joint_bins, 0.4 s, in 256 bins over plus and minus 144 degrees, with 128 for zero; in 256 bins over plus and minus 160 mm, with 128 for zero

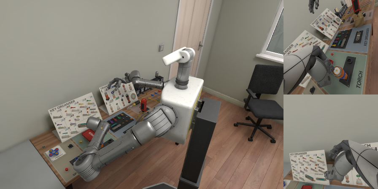R joints 19 52 -22 113 37 -46 86, 687 -293 311, 32 70 -64, 91 -42 0, 52, tips 13 17 134, 26 85 135, 7 85 135, -11 43 71. L joints 41 43 -66 111 43 -51 18, 567 62 138, 0 0 -100, -54 84 0, 0, tips 22 -48 87, 19 -51 134, 6 -47 80, -11 -43 72. Torso joints 887. Base. Camera -113 878 1152, 34 -77 -53, -90 -43 5

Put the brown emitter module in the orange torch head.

128 128 128 128 128 128 128 129 128 128 128 128 128 128 128 128 128 128 128 128 128 128 128 127 128 129 128 0 128 128 128 128 128 128 128 128 128 128 128 128 128 128 128 128
